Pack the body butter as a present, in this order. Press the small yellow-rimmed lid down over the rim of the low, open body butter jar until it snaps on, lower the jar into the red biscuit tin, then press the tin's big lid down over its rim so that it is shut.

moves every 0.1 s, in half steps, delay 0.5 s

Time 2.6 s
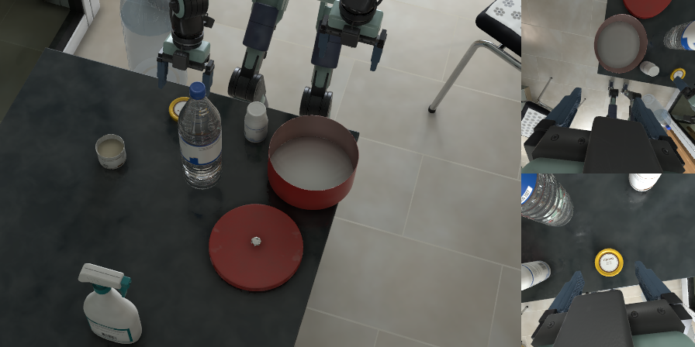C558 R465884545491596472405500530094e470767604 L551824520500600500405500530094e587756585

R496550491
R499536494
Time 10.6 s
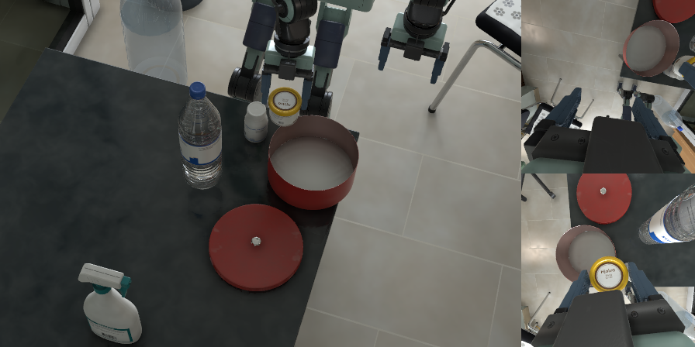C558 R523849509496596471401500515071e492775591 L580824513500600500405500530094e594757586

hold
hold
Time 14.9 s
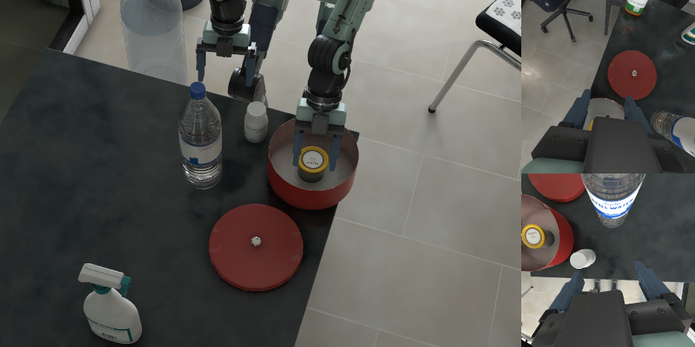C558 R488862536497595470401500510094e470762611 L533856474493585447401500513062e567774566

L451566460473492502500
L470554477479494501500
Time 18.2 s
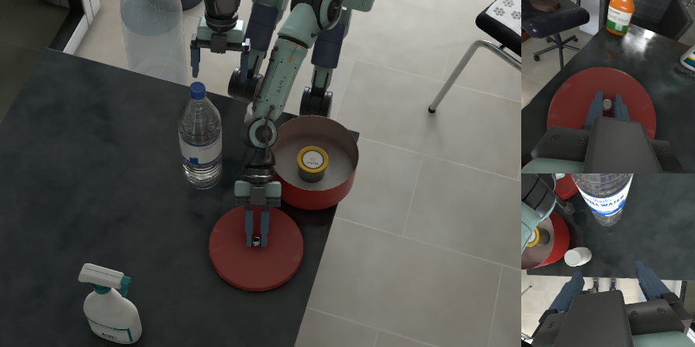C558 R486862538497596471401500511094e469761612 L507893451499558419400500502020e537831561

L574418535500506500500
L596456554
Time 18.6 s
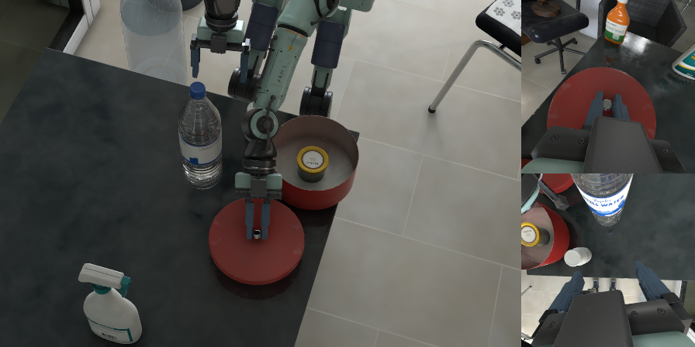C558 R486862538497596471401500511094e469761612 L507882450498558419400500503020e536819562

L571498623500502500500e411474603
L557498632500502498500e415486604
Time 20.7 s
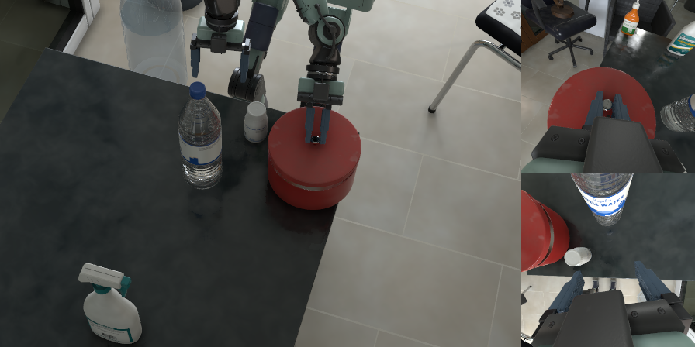C558 R486862538497596471401500511094e469761612 L537868498492558419401500510020e512791599

L500522500
L500520500
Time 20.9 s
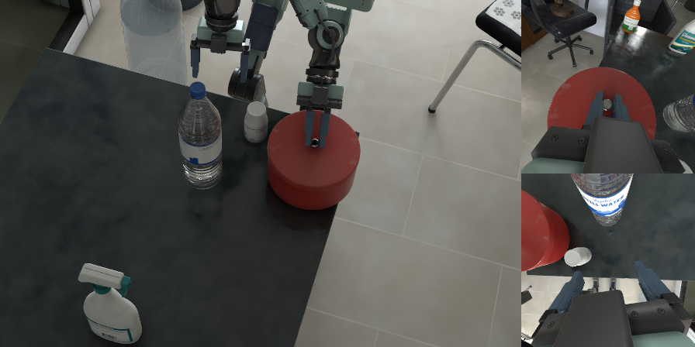C558 R486862538497596471401500511094e469761612 L537871498491558419401500510020e511793599

L500522500
hold
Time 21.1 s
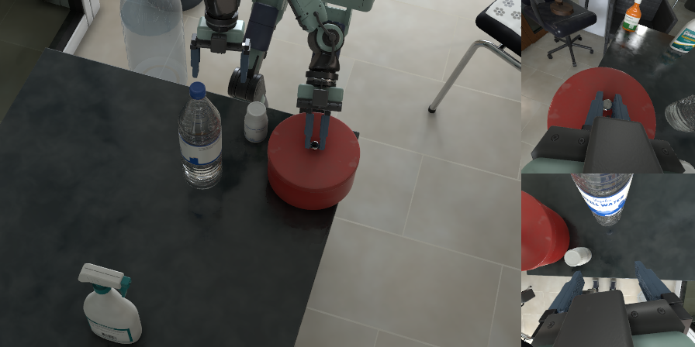C558 R486862538497596471401500511094e469761612 L538873498492558419401500510020e510795598

hold
hold
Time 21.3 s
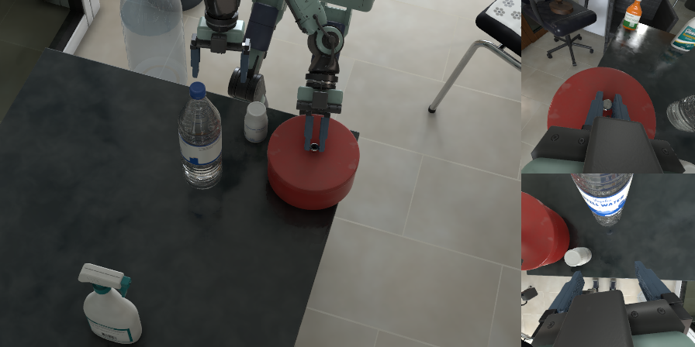C558 R486862538497596471401500511094e469761612 L537875498491558419401500510020e510797598

L500514500
L500508500
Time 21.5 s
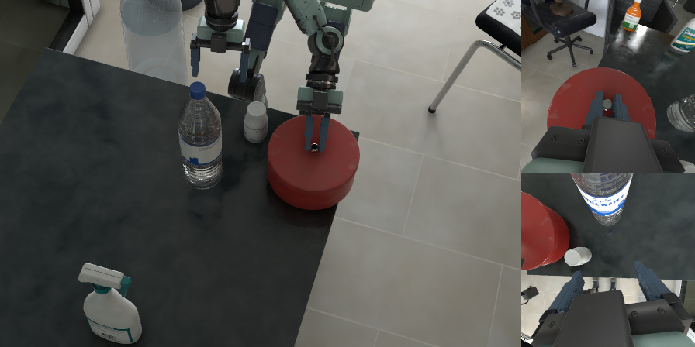C558 R486862538497596471401500511094e469761612 L538875498491557418401500510020e509799598

hold
L498506500504500499510
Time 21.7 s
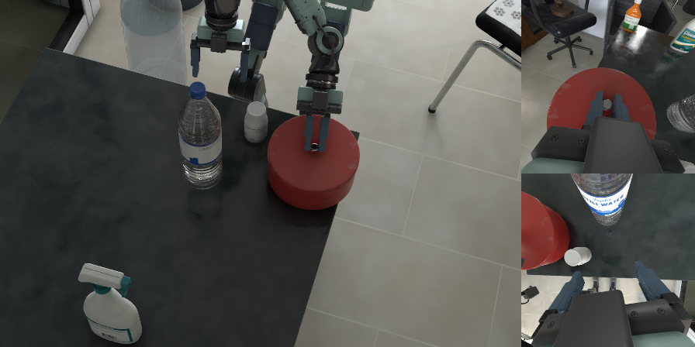C558 R486862538497596471401500510094e469761612 L538875498491556418401500510020e508800598

hold
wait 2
L502500500
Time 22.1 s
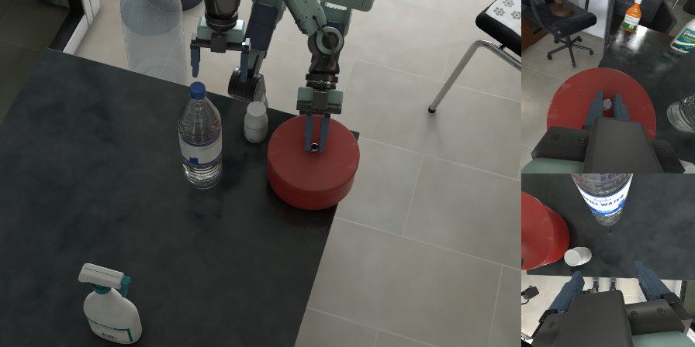C558 R486862538497596471401500510094e469761612 L538875498491557418401500510020e509799598

L502484502
L503462503500500500500
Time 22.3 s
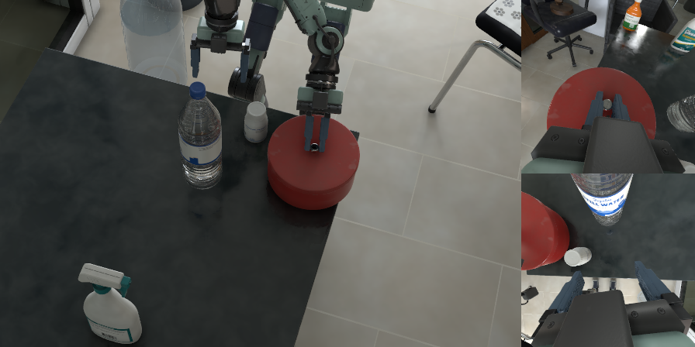C558 R486862538497596471401500511094e469761612 L538875499491558419401500510028e509799598

L502428511
L503404521500500500540e526410539
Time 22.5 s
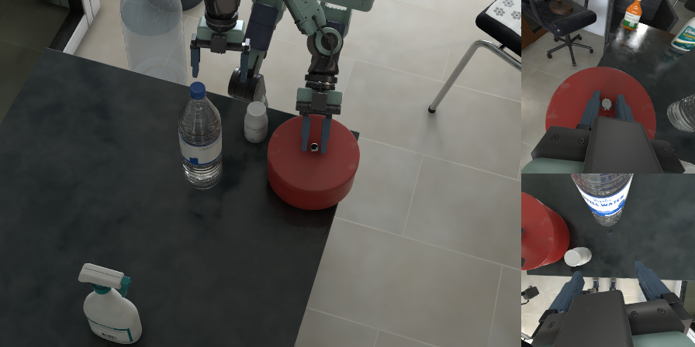C558 R486862538497596471401500511094e469761612 L537875498491558419401500510030e509799598

L503392533500500500540e533398555
L505394542500500500540e539400562
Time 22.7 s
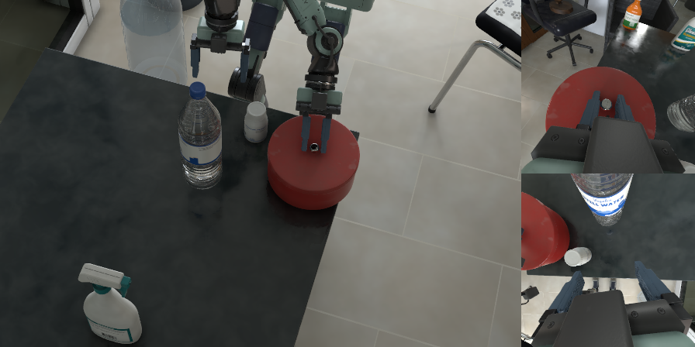C558 R486862538497596471401500511094e469761612 L537875498492558419401500510030e509798598

L506414538500500500524e539416556
L504436530e531438544
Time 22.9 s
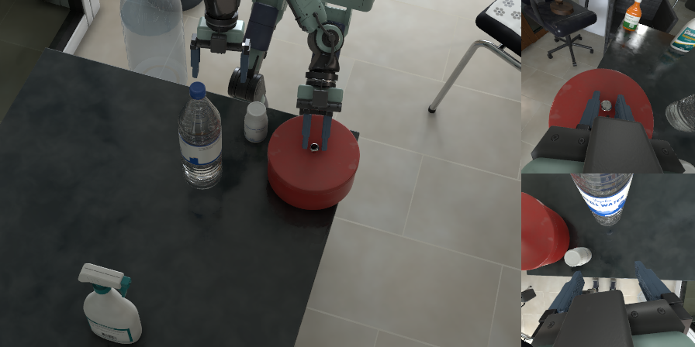C558 R486862538497596471401500511094e469761612 L538872499492558419401500510030e510796598

L502464517
hold
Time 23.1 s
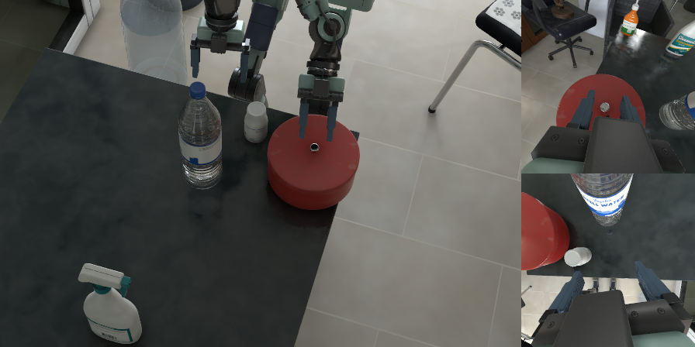C558 R486862538497596471401500511094e469761612 L538864501492558419401500510063e512789601

hold
hold
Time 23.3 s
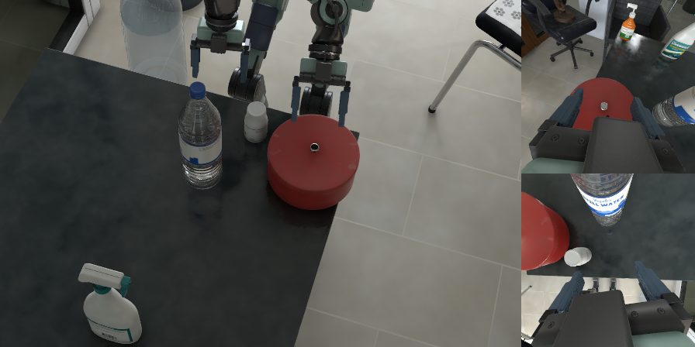C558 R486862538497596471401500511094e469761612 L538855504491558419401500511094e515780606

hold
hold
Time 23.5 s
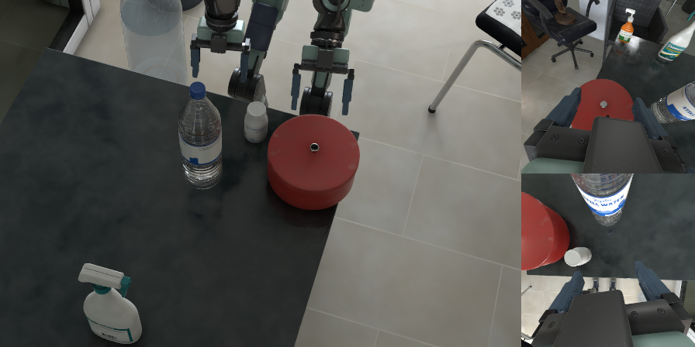C558 R486862538497596471401500511094e469761612 L538850507491558419401500511094e518774610

hold
hold
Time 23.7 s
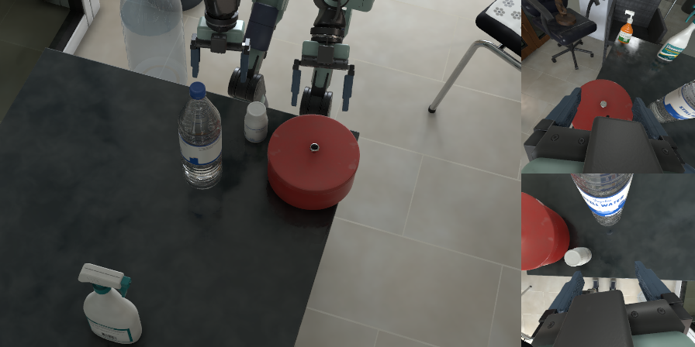C558 R486862538497596471401500511094e469761612 L538848507491558419401500511094e519772612

hold
hold
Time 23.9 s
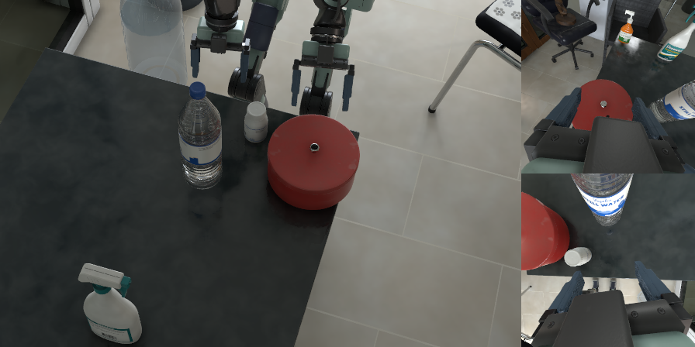C558 R486862538497596471401500511094e469761612 L538848507491558419401500511094e519772612

hold
hold
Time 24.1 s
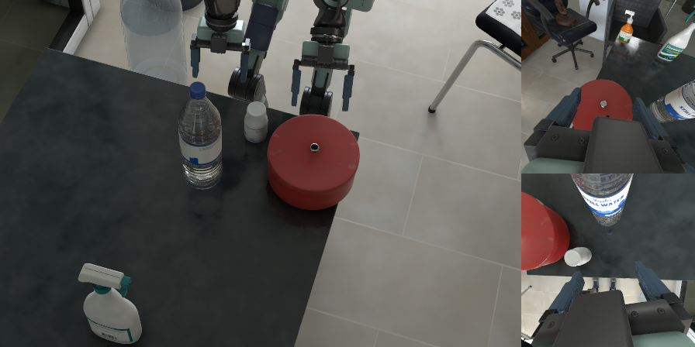C558 R486862538497596471401500511094e469761612 L538848507491558419401500511094e519772612

hold
hold
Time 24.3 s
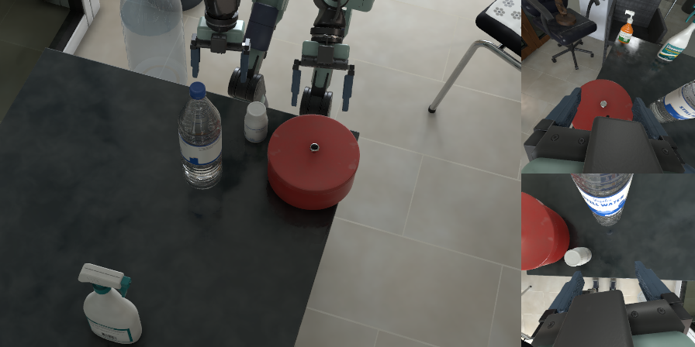C558 R486862538497596471401500511094e469761612 L538848507491558419401500511094e519772612

hold
hold
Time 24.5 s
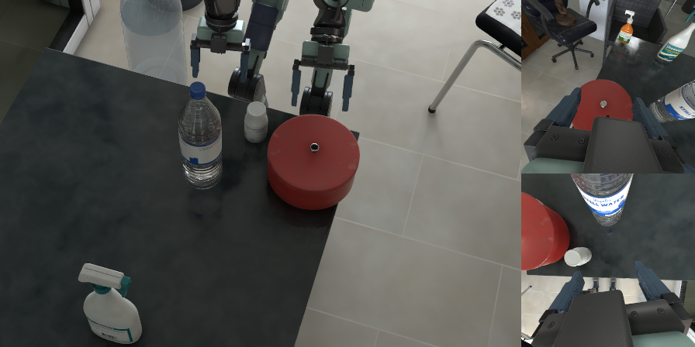C558 R486862538497596471401500511094e469761612 L538848507491558419401500511094e519772612

done
